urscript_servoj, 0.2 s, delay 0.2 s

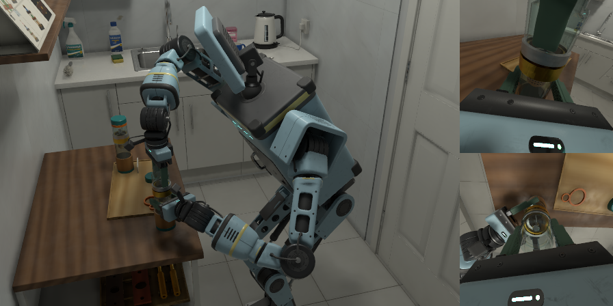R joints 168 -6 -131 85 -33 63 54, 483 42 187, 0 0 -100, 8 -100 0, 58. L joints 59 39 -40 118 -90 35 -40, 486 32 107, 29 -94 -15, -96 -29 0, 58. Torso joints 323. Base. Camera 776 1268 939, -35 -81 -47, -91 41 -2
servoj([2.9272, -0.1104, -2.2825, 1.4893, -0.5748, 1.0934, 0.9468]) # right
rq_move(122) # right
servoj([1.0300, 0.6744, -0.6970, 2.0540, -1.5724, 0.6050, -0.6906]) # left
rq_move(122) # left
set_torso([0.323])
set_base([0.000, 0.000, 0.0000])

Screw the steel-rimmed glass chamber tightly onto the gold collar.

servoj([2.9667, -0.1437, -2.3464, 1.4964, -0.4837, 1.0485, 1.8305]) # right
rq_move(148) # right
servoj([1.0280, 0.6737, -0.7041, 2.0518, -1.5824, 0.6068, -0.6953]) # left
rq_move(146) # left
